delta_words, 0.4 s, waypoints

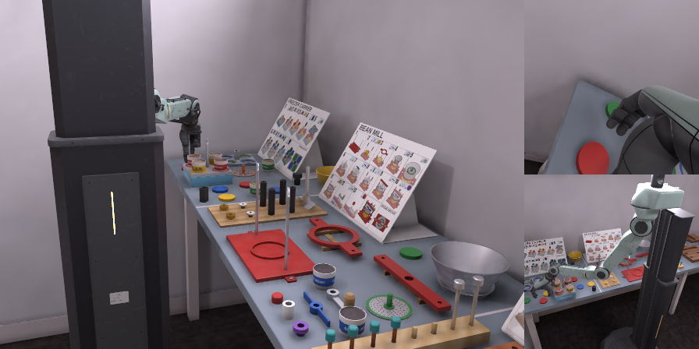R -297 538 2029, 0 100 0, -2 0 100, 76, tips 20 8 148, 31 103 150, 8 104 150, -13 48 79. Base. Camera 600, 1 29 96, 100 -2 0

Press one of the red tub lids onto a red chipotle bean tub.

R down 8 tipaway 0 close 3t500503500i500498500m500498500r500500501 B500500500
